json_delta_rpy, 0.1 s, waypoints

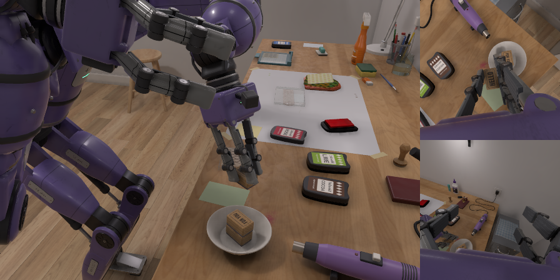R 558 -422 415, 92 21 -32, 22 -98 -1, 128. L 578 -247 131, 36 -24 -90, -57 -82 0, 29. Camera 640 -799 533, -21 83 -52, 97 25 0

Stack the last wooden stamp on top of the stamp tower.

{"right": {"position": {"x": -0.3, "y": -0.2, "z": 0.1}, "rotation": {"roll": 0.1, "pitch": -0.1, "yaw": 0.1}}, "left": {"position": {"x": 4.3, "y": -47.2, "z": -2.6}, "rotation": {"roll": 0.1, "pitch": -0.7, "yaw": 3.7}, "grip": 0.00}}
